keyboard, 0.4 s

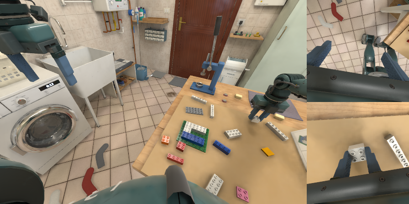R 516 435 374, 0 100 0, 95 0 -33, 30. L -275 152 269, 0 100 0, 99 0 -16, 110. Base. Camera 489, 0 66 75, 100 0 0

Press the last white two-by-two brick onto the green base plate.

R> a83 r16 s23 e2 x30
